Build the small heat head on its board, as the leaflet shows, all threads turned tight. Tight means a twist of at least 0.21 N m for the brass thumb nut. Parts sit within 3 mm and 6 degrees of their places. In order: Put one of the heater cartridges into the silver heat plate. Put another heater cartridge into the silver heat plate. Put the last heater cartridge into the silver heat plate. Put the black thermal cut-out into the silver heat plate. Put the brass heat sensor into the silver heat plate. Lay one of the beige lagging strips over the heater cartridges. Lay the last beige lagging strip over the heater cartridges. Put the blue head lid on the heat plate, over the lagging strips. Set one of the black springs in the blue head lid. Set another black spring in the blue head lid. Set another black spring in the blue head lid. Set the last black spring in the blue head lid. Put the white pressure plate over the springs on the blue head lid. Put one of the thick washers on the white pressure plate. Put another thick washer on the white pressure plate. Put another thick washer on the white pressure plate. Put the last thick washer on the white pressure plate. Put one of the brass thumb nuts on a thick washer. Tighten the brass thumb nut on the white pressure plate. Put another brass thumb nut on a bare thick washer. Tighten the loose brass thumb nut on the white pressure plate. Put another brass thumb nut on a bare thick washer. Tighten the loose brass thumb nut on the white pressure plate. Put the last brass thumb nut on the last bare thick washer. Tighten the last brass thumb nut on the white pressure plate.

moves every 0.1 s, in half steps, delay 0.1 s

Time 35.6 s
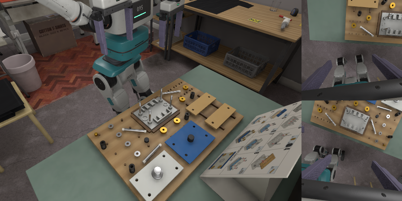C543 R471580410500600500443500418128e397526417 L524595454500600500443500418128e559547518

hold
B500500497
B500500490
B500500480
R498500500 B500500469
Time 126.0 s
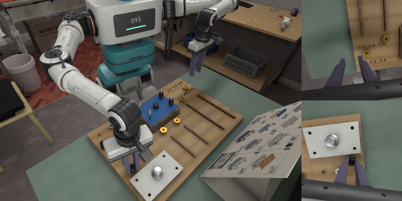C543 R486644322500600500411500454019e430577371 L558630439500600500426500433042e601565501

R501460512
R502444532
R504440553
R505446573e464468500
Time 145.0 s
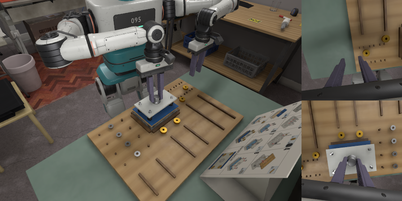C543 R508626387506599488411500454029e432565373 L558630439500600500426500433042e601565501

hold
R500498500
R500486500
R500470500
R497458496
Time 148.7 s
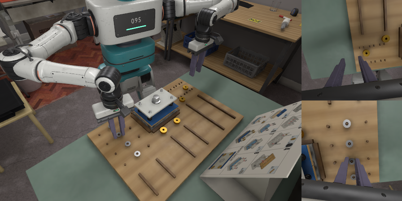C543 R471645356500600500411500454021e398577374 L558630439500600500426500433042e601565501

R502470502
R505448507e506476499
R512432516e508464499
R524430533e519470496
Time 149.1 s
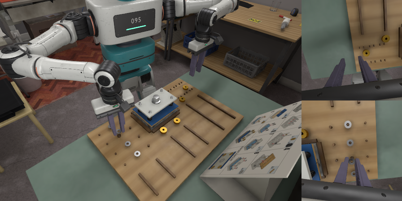C543 R472639357500600500411500454021e398574374 L558630439500600500426500433042e601565501

R538438549e531474494
R549452560
R554468567
R552482567
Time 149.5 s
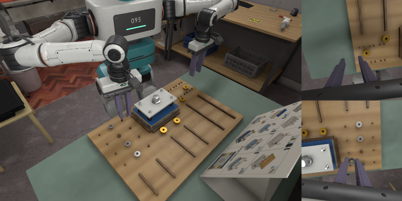C543 R479625367500600499411500454021e405568373 L558630439500600500426500433042e601565501

R547494562
R537498547
R525500529
R512500516
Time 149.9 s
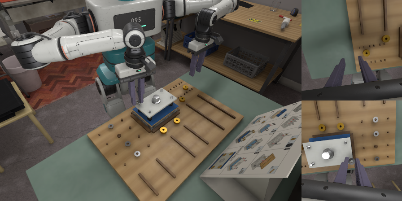C543 R489623380499600499411499454021e416565372 L558630439500600500426500433042e601565501

hold
hold
R500500498
R500502498
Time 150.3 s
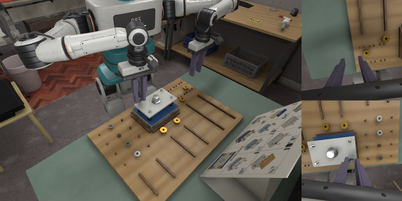C543 R491623382500600500411500454021e417565372 L558630439500600500426500433042e601565501

R500508500
R500514500
R500514500
R500512500
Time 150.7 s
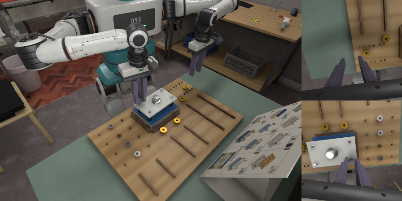C543 R491624382500600500411500454021e417566372 L558630439500600500426500433042e601565501

R500514500
R500516500
R500512500
hold
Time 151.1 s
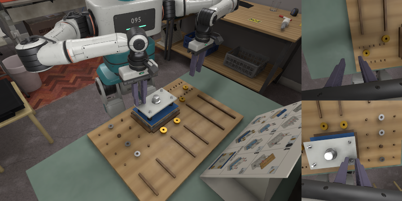C543 R491628382500600500411500454021e417568371 L558630439500600500426500433042e601565501

hold
hold
R500500500500500500512
hold
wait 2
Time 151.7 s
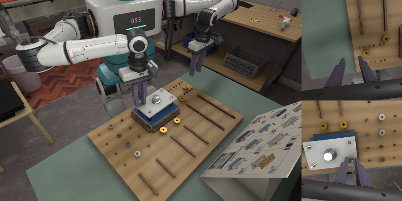C543 R491628382500600500411500454022e417568371 L558630439500600500426500433042e601565501

hold
hold
R498492500
R498478500
R491468495
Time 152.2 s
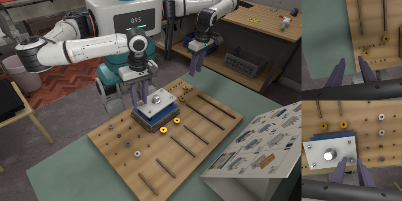C543 R491627382500600500411500454033e417568371 L558630439500600500426500433042e601565501

R475468487
R455480476500500500504e451490506
R434502466e430502509
R422522460e422518512
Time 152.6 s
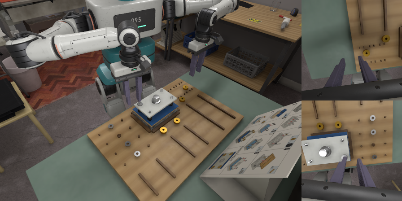C543 R483622378500600500411500454033e411565372 L558630439500600500426500433042e601565501

R422540460e421526516
R430550463e429526519
R439556468
R455552476
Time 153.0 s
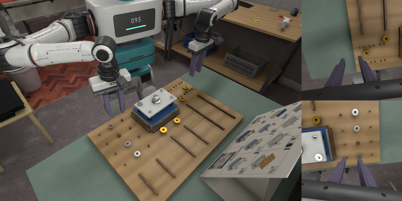C543 R467631369500600500411500454037e394570376 L558630439500600500426500433042e601565501

R471540486
R485524492
R494510497
hold
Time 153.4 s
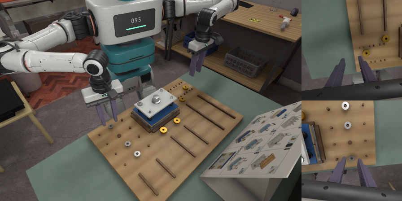C543 R462638367500600500411500454037e387574379 L558630439500600500426500433042e601565501

hold
R502514500
R502530500
R500532500
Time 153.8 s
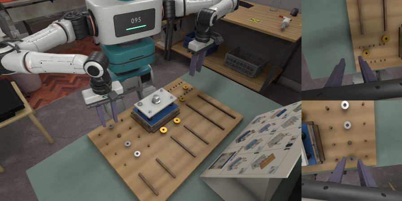C543 R462640367500600500411500454037e387575379 L558630439500600500426500433042e601565501

R500526500
R500516500
hold
hold
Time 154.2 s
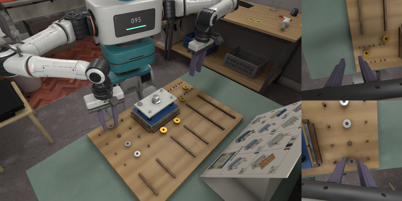C543 R462646367500600500411500454037e388577379 L558630439500600500426500433042e601565501

R500498500500500500481
hold
hold
hold
hold
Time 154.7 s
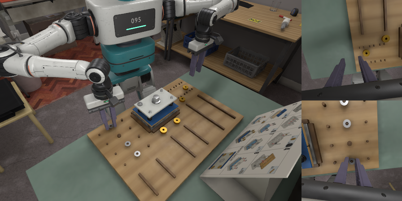C543 R462645367500600500411500454021e388577379 L558630439500600500426500433042e601565501

hold
R500498500500500500496
R500484500
R504464502
R513442510
R526426517
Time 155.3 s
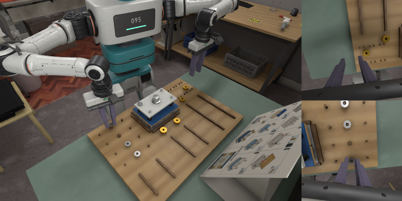C543 R462641367500600500411500454020e388575378 L558630439500600500426500433042e601565501

R546428532e544464483
R565442546
R578460554
R584474557
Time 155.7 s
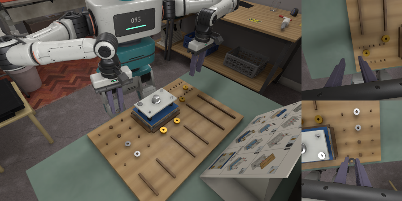C543 R472626374500600499411500454020e397569375 L558630439500600500426500433042e601565501

R587482559
R587490561e592482493
R587498561e591484499
R585500559e592488505
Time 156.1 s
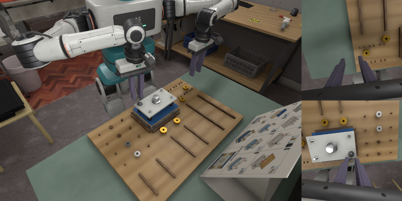C543 R491622387499600500411499454020e418564372 L558630439500600500426500433042e601565500

R584502557e589492511
R576504552
R558504539
R537502527
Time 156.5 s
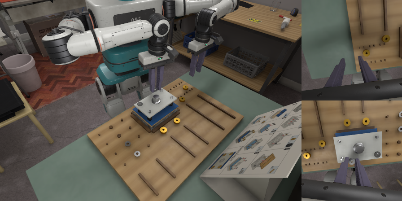C543 R509623399499600500411499454020e439562374 L558630439500600500426500433042e601565500

R517500512
R506500503
hold
hold
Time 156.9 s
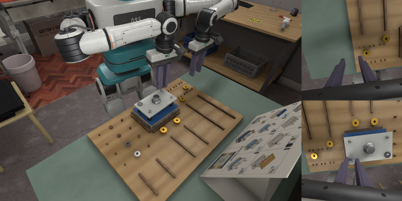C543 R514623403500600499411499454020e444562376 L558630439500600500426500433042e601565501

R500508500
R500514500
R500514500
R500512500
